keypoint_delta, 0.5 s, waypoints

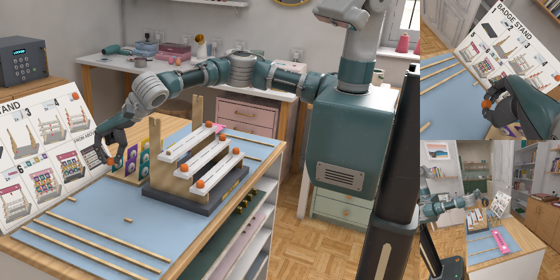R -243 486 955, -1 100 -2, -98 -1 18, 14, tips 15 32 123, 24 62 125, 6 61 125, -10 43 56, -22 42 51. Base. Camera 624, 2 40 92, 100 -4 0

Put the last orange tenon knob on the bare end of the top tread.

R567472459477500497509499506t501524491i497486495m499488494r500500500l501500500 B500500500
